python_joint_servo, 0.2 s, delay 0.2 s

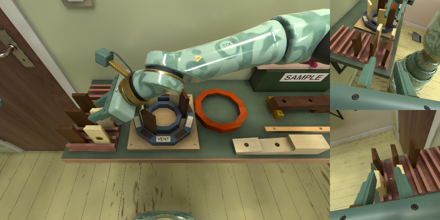R joints 105 12 -104 112 -119 28 21, 376 170 162, 4 81 -58, 100 -4 0, 34. L joints 124 102 -113 105 -69 100 -112, 354 391 198, 11 -83 -55, -99 -13 0, 34. Torso joints 307. Base. Head 0 54. Camera 151 0 473, 59 0 -81, 0 -100 0
right.servo_j([1.825, 0.213, -1.811, 1.954, -2.082, 0.490, 0.359])
right.gripper.move(0.034)
left.servo_j([2.164, 1.780, -1.975, 1.824, -1.205, 1.739, -1.956])
left.gripper.move(0.034)
torso.move(0.307)
base.move(0.000, 0.000, 0.000)
head.move(-0.002, 0.943)

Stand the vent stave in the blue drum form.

right.servo_j([1.773, 0.153, -1.802, 1.943, -2.147, 0.494, 0.376])
head.move(-0.002, 0.941)
